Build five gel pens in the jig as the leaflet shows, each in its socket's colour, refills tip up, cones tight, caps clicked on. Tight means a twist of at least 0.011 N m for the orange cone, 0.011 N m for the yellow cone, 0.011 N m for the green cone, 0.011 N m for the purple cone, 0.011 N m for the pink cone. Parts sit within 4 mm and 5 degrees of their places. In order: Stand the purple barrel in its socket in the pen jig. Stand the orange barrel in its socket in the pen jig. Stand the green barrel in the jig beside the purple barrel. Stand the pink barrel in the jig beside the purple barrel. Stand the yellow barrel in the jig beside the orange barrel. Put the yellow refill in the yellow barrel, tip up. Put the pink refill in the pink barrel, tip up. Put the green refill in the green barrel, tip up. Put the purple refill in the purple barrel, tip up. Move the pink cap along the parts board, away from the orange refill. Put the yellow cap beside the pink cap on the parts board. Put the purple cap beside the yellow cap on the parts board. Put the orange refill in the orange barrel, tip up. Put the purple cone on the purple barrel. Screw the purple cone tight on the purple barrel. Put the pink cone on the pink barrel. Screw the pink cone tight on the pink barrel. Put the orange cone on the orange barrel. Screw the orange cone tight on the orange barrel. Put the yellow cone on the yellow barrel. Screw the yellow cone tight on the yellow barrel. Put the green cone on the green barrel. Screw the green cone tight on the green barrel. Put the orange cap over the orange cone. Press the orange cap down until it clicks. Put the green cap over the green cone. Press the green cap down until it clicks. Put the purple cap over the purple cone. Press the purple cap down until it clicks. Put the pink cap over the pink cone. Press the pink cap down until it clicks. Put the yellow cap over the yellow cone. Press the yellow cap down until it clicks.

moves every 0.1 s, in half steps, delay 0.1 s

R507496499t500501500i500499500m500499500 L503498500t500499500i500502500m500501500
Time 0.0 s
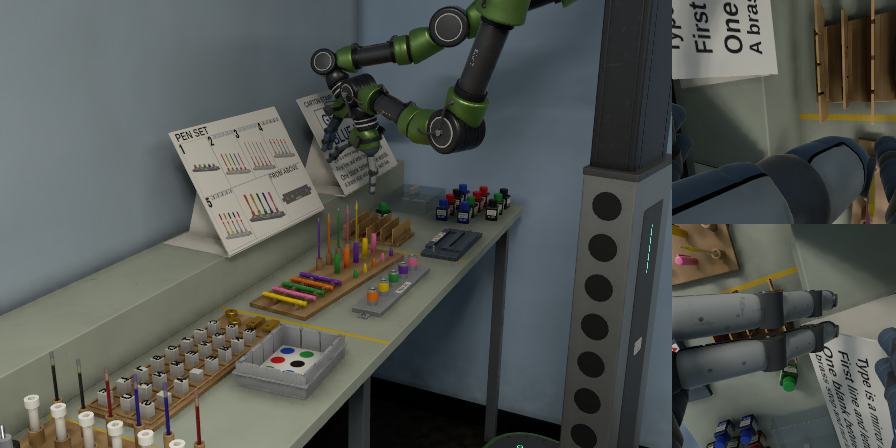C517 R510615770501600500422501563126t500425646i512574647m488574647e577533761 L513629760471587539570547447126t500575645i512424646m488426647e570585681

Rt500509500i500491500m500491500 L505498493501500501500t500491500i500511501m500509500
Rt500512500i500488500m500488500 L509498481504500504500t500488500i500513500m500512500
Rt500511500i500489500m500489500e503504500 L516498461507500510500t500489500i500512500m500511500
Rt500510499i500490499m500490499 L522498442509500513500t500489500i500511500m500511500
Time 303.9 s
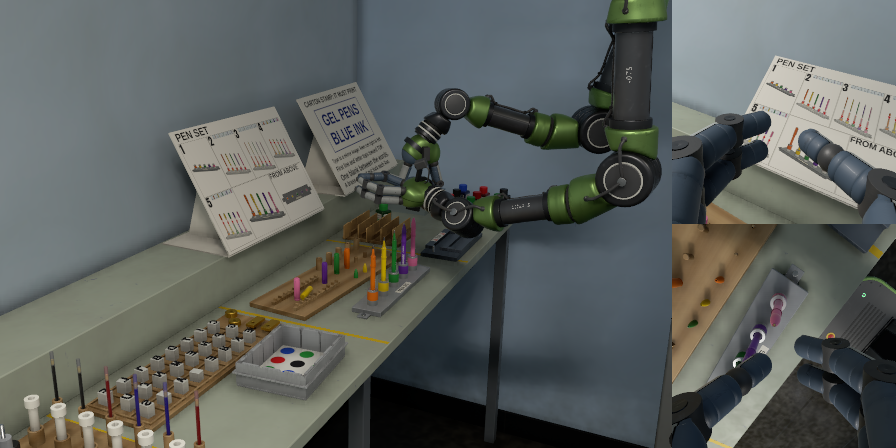C517 R551629694499600499598501520017t500482646i512516647m488516647e654589699 L517610662403481514518482597020t500519646i512482647m488482646e637591595

B511544501
L491504487 B511543501
B509535501
B505520500
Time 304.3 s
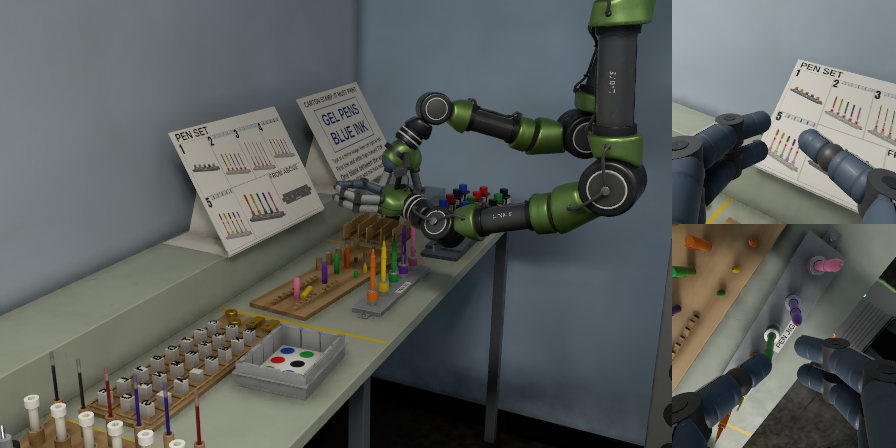C517 R537629678500600500598500520017t500482646i512516647m488516647e642589686 L504611646403482514517481597020t500519646i512482647m488482646e626591583

hold
hold
hold
hold
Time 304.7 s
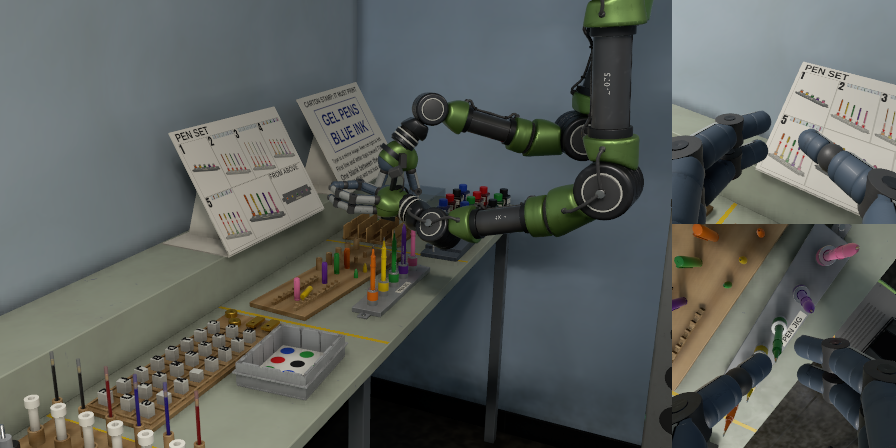C517 R538629678499600499598501520017t500482646i512516647m488516647e640589683 L504610646403481514518482597020t500519646i512482647m488482646e623591578

L492504488501500499500
hold
hold
hold
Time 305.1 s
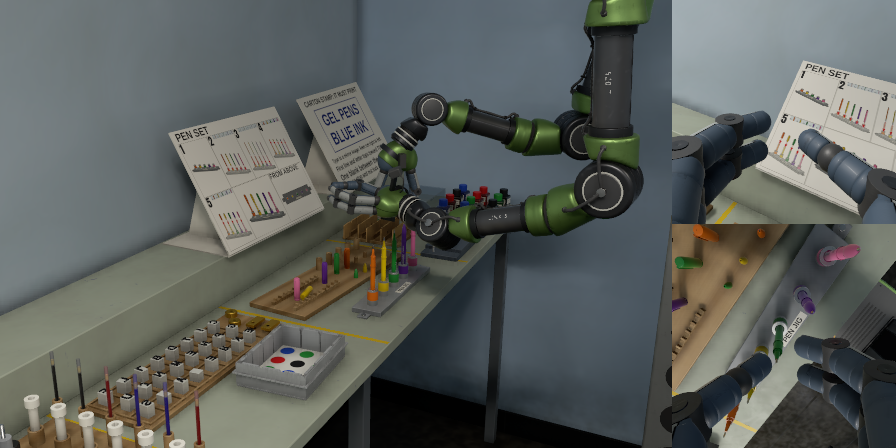C517 R536629677499600500598501520017t500482646i512516647m488516647e639589683 L502611645403482514518481597020t500519646i512482647m488482646e623591579

hold
hold
hold
hold
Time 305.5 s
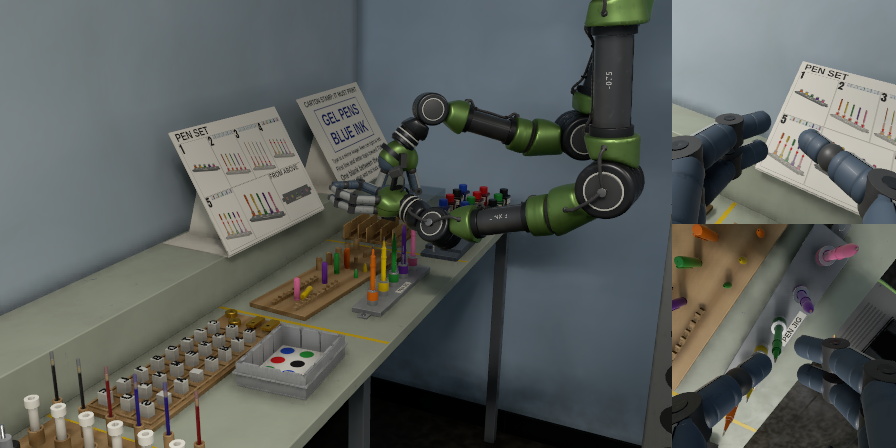C517 R537629677499600500598501520017t500482646i512516647m488516647e640589682 L503610645403482514518481597020t500519646i512482647m488482646e623591579

R477488502491486502500t500501500m500499500 L507504475503504506500
R457478512483474505500 L519510453507510513500
R441480546483468508500 L552526439512524519500
R441496581487472507500 L587538444515538522500
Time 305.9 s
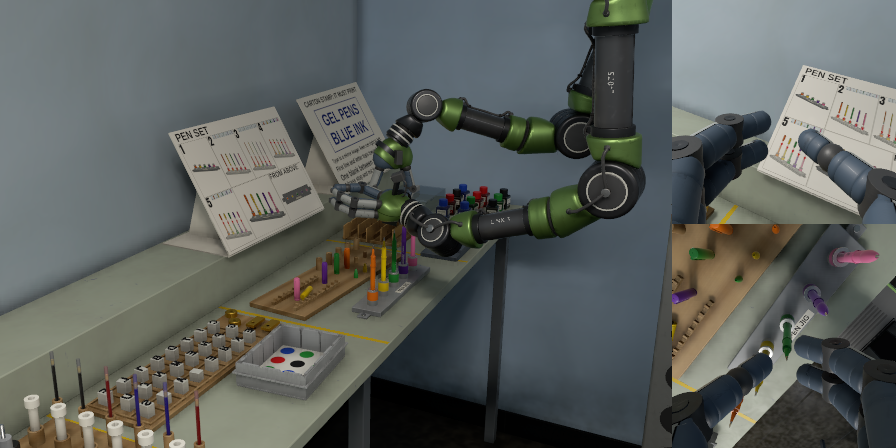C517 R532627678498600494596504529016t500483646i512516647m488516647e637588683 L505611640404478517522480596020t500519646i512482647m488482646e624591579

R459536606501486501500 L620552471515548519500
R478576609512498495500 L634560502512552510500
R496610590516506494500 L626578531500546497500
R503624565516506496500 L604594546484536482500
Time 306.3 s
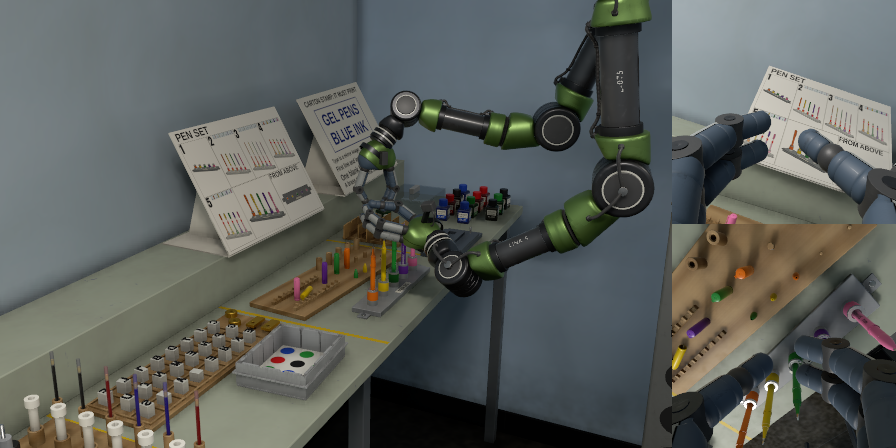C517 R525634694499600494593503536015t500483646i512516647m488516647e628585689 L524620637414468539548476584020t500519646i512482647m488482646e629590579

R504628537 L572616540462520470500
R505620517 L543632523445506461500
R503600506503502500500 L513632493437492460500
R504578502 L494620470441482465500
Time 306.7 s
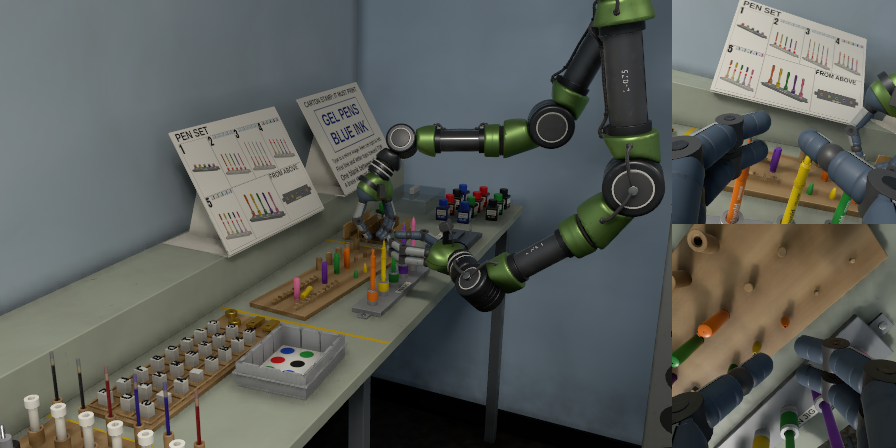C517 R526655701501600499594500534015t500483646i512516647m488515647e626584691 L535641643416493553554485583020t500519646i512482647m488482646e632590577

R501546499 L487594465456482475500
L488572475474488486500
R501504499 L495542488488494492500
L499520496
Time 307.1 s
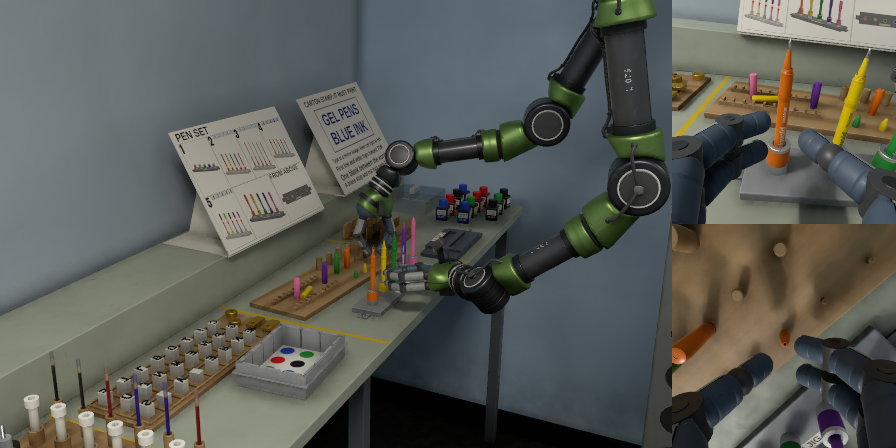C517 R526663701501600500594499534015t500483646i512516647m488515647e623583691 L533657638412516545545499589020t500519646i512482647m488482646e634589577

hold
hold
hold
R504514502501500501500 L483502511
R504530504501502501500 L464504522501500501500
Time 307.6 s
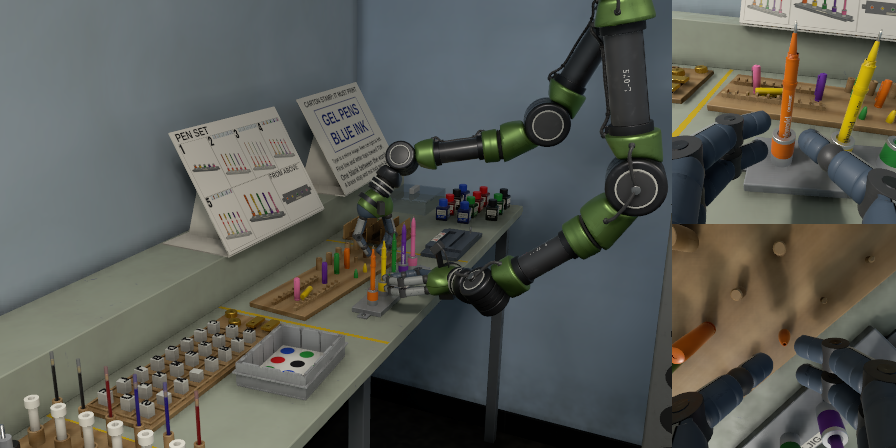C517 R526664701500600500594500534015t500483646i512516647m488515647e623583691 L533659638412518544544500590020t500519646i512482647m488482646e633589577

R504540504 L449504528
R503538503 L452502528
R503526500 L468500518
hold
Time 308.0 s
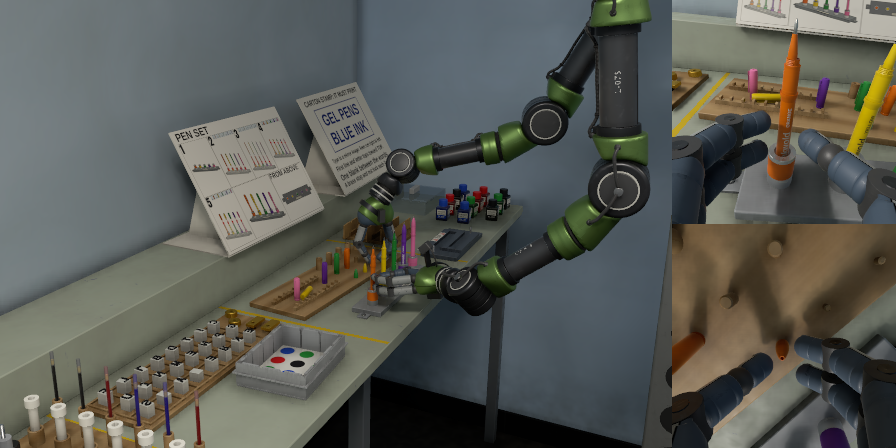C517 R526669702500600500594500533015t500483646i512516647m488515647e622582691 L526660642412517544544500590020t500519646i512482647m488482646e626591579

L499498501
hold
hold
hold
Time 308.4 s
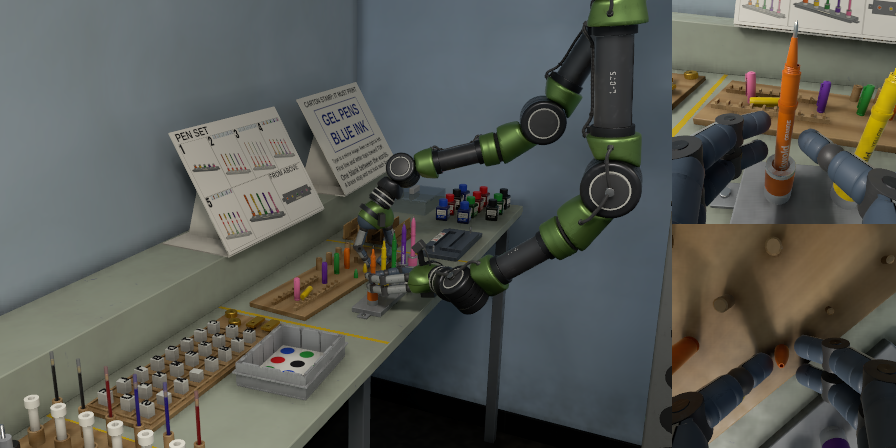C517 R526671702500600500594500533015t500484646i512516647m488515647e621582691 L524659643412517544544500590020t500519646i512482647m488482646e624591580

hold
R500498500
R499498501
hold
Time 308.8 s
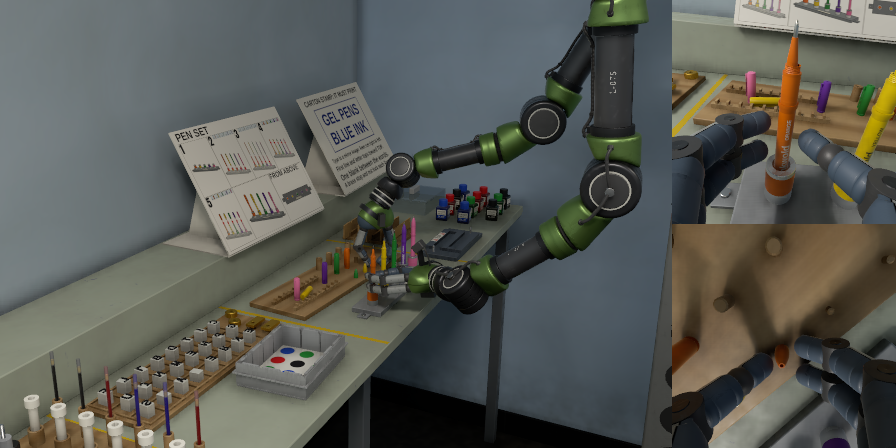C517 R526671702500600500594500533015t500484646i512516647m488515647e621582691 L524660643412517544544500590020t500519646i512482647m488482646e624591580

hold
hold
Rt500505500i500496500m500495500 Lt500494499i500505499m500504500
Ri500495500m500494500
Rt500506500i500495500 Lt500494500i500505500m500504501
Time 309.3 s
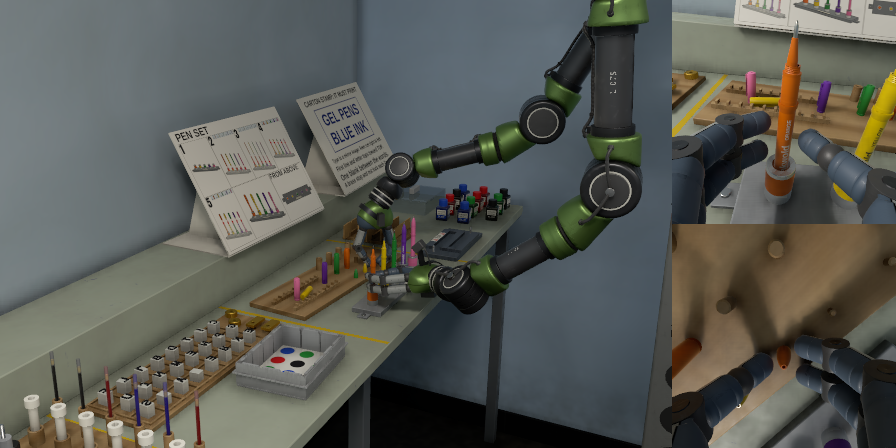C517 R526671702500600500594500533014t500484646i512516647m488515647e621581692 L524659643412517544544500590019t500518646i512483647m488482646e624591580

Rt500506500i500495500m500494500 Lt500495500i500504500m500505500
Rt500506500i500495500m500494500 Lt500495500i500504500m500505500
Rt500501500i500494500m500494500 Lt500499500i500505500m500506500
Rt500503499i500498499m500498499 Lt500499500i500501500m500501500
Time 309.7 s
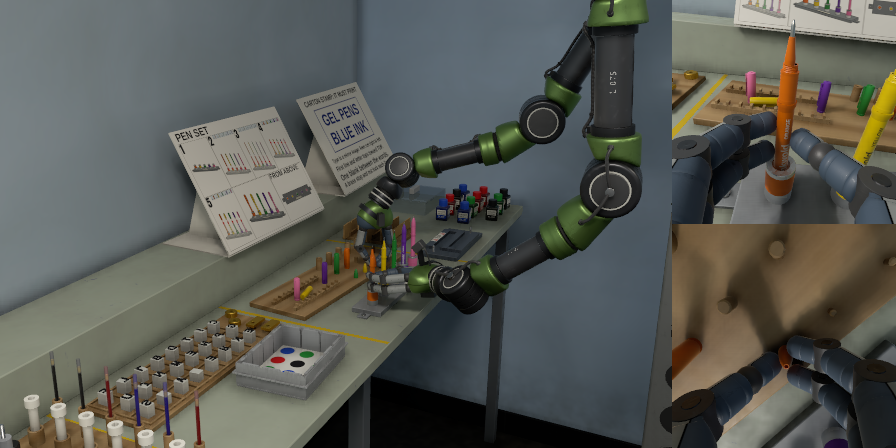C517 R526671702500600500594500533002t500490646i512511647m488508647e621581692 L524659643412517544544500590008t500512646i512487647m488487647e624591580

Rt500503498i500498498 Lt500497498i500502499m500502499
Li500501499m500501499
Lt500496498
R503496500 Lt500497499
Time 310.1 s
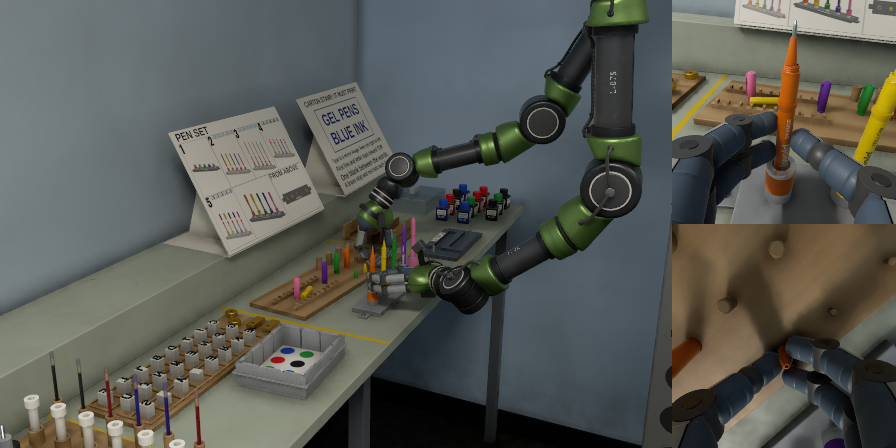C517 R526671702500600500594500533000t500490646i512510647m488506646e621581692 L524660643412517544544500590007t500512646i512488647m488488647e624591580

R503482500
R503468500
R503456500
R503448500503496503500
